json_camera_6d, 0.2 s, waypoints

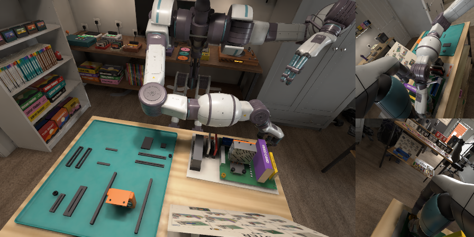R 451 135 865, -2 74 67, 99 12 -11, 3, tips 20 41 153, 24 74 154, 9 56 78. L 495 -188 715, -7 74 67, 75 -41 53, 119, tips 21 12 152, 34 -127 155, 9 -129 155. Base. Camera 694, 7 -74 -67
{"right": {"position": [0.451, 0.135, 0.865], "rotation": [0.168, -0.657, 0.735, 0.986, 0.124, -0.114], "gripper": 0.003, "thumb": [0.020, 0.041, 0.153], "index": [0.024, 0.074, 0.154], "middle": [0.009, 0.056, 0.078]}, "left": {"position": [0.495, -0.188, 0.715], "rotation": [-0.661, -0.537, 0.525, 0.748, -0.406, 0.525], "gripper": 0.119, "thumb": [0.021, 0.012, 0.152], "index": [0.034, -0.127, 0.155], "middle": [0.009, -0.129, 0.155]}, "base": [0.000, 0.000, 0.000]}

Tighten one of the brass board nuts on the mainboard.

{"right": {"position": [0.452, 0.136, 0.866], "rotation": [0.172, -0.656, 0.735, 0.985, 0.126, -0.118], "gripper": 0.000, "thumb": [0.026, 0.058, 0.148], "index": [0.027, 0.060, 0.149], "middle": [0.009, 0.056, 0.078]}, "left": {"position": [0.496, -0.188, 0.715], "rotation": [-0.659, -0.538, 0.525, 0.749, -0.404, 0.525], "gripper": 0.119, "thumb": [0.022, 0.012, 0.153], "index": [0.034, -0.128, 0.155], "middle": [0.009, -0.129, 0.155]}, "base": [0.000, 0.000, 0.000]}
